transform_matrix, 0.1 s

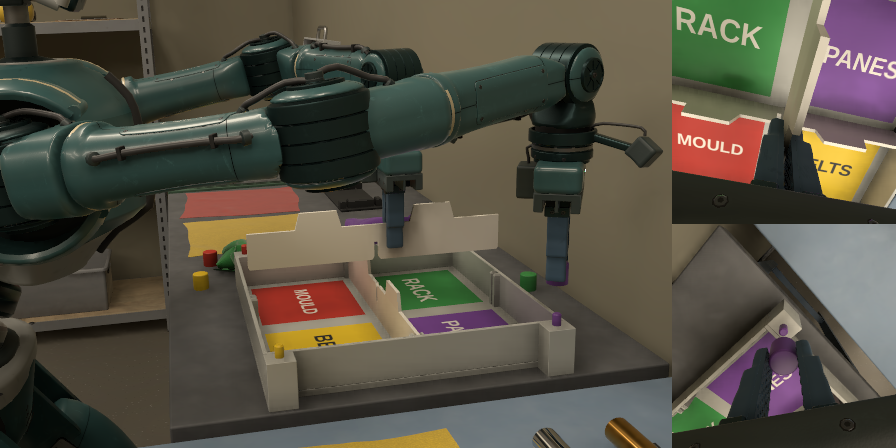R 599 -252 125, 0 1 -100, -50 -87 -1, 23. L 466 -60 118, 0 1 -100, -1 -100 -1, 3. Base. Camera 203 -1032 401, 18 95 -25, 98 -20 -4
right matrix: 0.867 -0.499 -0.001 0.599 -0.499 -0.867 0.011 -0.252 -0.006 -0.009 -1.000 0.125; gripper: 0.023
left matrix: 1.000 -0.007 -0.005 0.466 -0.007 -1.000 0.010 -0.060 -0.005 -0.010 -1.000 0.118; gripper: 0.003
base: 0.000 0.000 0.000

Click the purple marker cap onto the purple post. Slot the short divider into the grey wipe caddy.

right gripper: 0.000
left matrix: 1.000 -0.006 -0.005 0.466 -0.006 -1.000 0.009 -0.057 -0.005 -0.009 -1.000 0.107; gripper: 0.000
